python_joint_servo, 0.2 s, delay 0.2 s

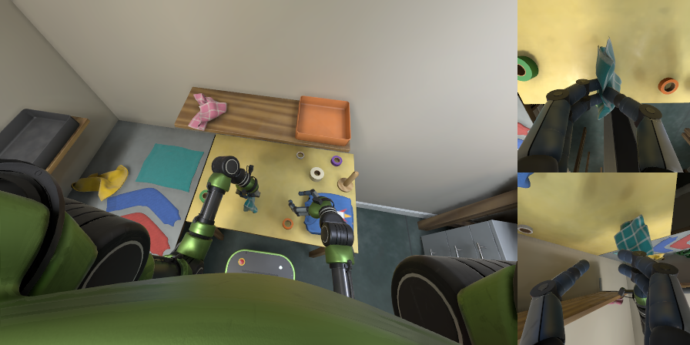R joints -4 -37 125 6 -29 -126, 382 -112 198, 43 63 -65, -82 57 0, 41, tips 0 -29 145, 12 28 146, -12 28 146. L joints -10 -8 111 40 -98 99, 392 93 148, 1 0 -100, -16 -99 0, 0, tips 0 7 142, 12 -9 145, -12 -7 144. Torso joints 751. Base. Camera 94 8 957, 45 6 -89, 13 -99 0
right.servo_j([-0.067, -0.642, 2.189, 0.111, -0.502, -2.199])
right.gripper.move(0.041)
right.move_thumb(0.000, -0.029, 0.145)
right.move_index(0.012, 0.028, 0.146)
right.move_middle(-0.012, 0.028, 0.146)
left.servo_j([-0.182, -0.145, 1.931, 0.701, -1.712, 1.721])
left.gripper.move(0.000)
left.move_thumb(0.000, 0.007, 0.142)
left.move_index(0.012, -0.009, 0.145)
left.move_middle(-0.012, -0.007, 0.144)
torso.move(0.751)
base.move(0.000, 0.000, 0.000)

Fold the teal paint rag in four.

right.move_middle(-0.012, 0.029, 0.146)
left.servo_j([-0.186, -0.121, 1.997, 0.704, -1.742, 1.794])
left.move_thumb(0.000, -0.008, 0.135)
left.move_index(0.012, 0.006, 0.138)
left.move_middle(-0.012, 0.005, 0.139)
base.move(0.000, 0.000, 0.001)
